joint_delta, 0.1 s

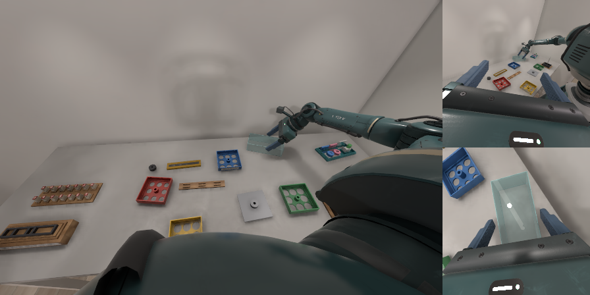R joints 45 75 -61 74 -63 54 -67, 487 -463 51, 36 44 -82, 76 -65 0, 96. L joints -9 42 47 115 -46 90 -53, 318 331 331, 32 -95 -7, -95 -32 -7, 110. Torso joints 383. Base. Head -25 45. Camera 103 -34 534, 64 -30 -71, -42 -91 0

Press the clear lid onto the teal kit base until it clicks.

R497482497488493489500500
